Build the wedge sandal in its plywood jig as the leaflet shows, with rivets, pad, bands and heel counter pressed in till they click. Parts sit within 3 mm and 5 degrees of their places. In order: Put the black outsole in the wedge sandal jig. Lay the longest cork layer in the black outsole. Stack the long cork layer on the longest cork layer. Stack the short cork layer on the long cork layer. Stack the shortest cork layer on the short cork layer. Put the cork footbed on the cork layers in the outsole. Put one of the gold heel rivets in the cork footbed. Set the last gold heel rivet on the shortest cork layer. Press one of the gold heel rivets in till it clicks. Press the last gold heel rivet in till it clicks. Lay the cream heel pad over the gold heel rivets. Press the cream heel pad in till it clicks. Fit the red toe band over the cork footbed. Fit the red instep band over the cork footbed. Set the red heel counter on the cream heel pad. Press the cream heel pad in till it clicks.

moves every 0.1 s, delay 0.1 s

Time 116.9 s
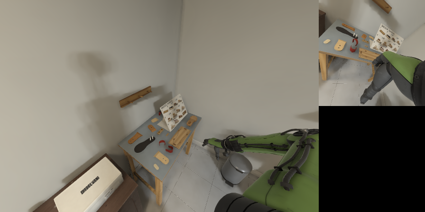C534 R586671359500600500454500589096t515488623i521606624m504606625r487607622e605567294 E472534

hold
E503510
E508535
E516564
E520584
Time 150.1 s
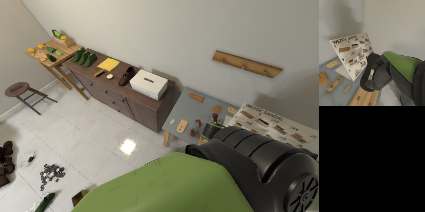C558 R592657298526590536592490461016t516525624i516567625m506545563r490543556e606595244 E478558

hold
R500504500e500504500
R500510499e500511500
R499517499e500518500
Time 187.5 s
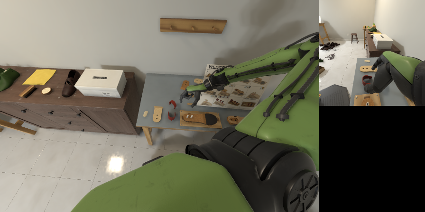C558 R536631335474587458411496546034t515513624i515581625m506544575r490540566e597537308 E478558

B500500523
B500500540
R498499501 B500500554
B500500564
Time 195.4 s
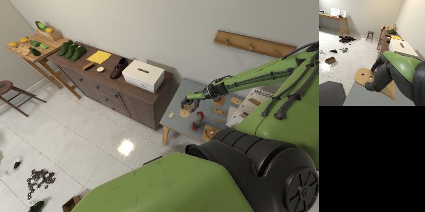C558 R539642332478591466414498551025t516520624i515574625m506545563r490542556e599542306 E478558

B500500492
B500500476
B500500459
R502500499 B500500446
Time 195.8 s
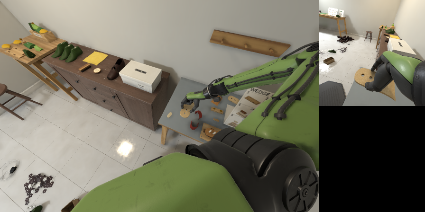C558 R539642332478592466414498551025t516520624i515574625m506545563r490542556e598541307 E478558

B500500437
B500500432
B500500432
B500500437
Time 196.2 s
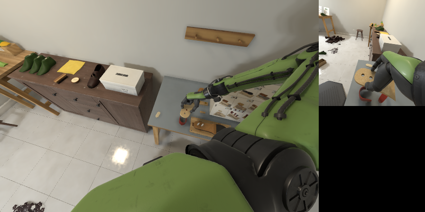C558 R539643332478591466414498551025t516520624i515574625m506545563r490542556e597542308 E478558

B500500445
B500500459
B500500475
hold
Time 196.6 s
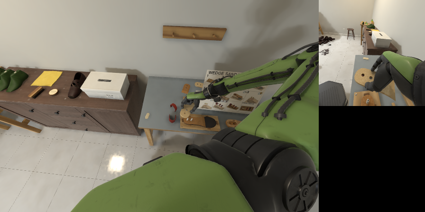C558 R539642332478591466414498551025t516520624i515574625m506545563r490542556e598542307 E478558

R498499500
hold
hold
hold
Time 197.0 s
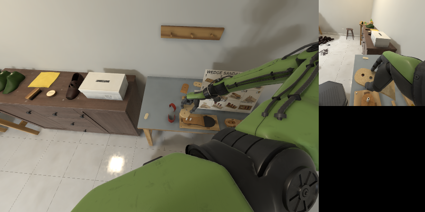C558 R539642332478591466414498551025t516520624i515574625m506545563r490542556e599542306 E478558

R502503503501505500500
R505506507503511501500
R507509509503516501500
R509511510504519501500
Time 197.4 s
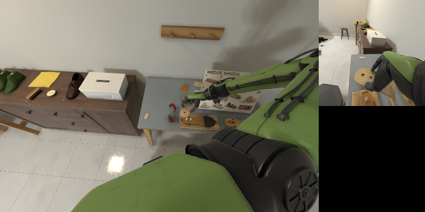C558 R540644334474592471420496559025t516520624i515574625m506545563r490542556e602544303 E478558

R510512509504521501500
R511513508503521501500
R511513507501521501500
R510513506500521501500
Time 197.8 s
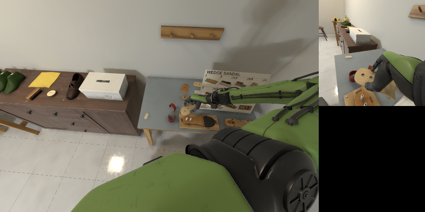C558 R544650338466593484441492581025t516520624i515574625m506545563r490542556e609553292 E478558

R510512505498521500500
R510511503497521500500
R511511502498521500500
R511512500499521500500
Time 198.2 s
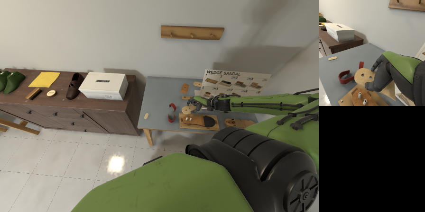C558 R548655340461592493470495595025t516520624i515574625m506545563r490542556e612561284 E478558

R511515497500521502500
R509518495501520503500
R506517494501517502500
R502514494500513501500
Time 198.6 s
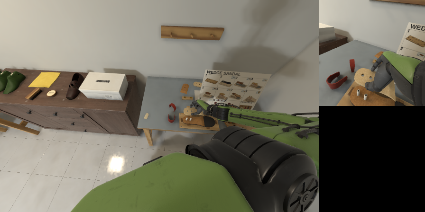C558 R553662339458591505500494600025t516520624i515574625m506545563r490542556e613574271 E478558

R500508496500507501500
hold
R500500501
hold
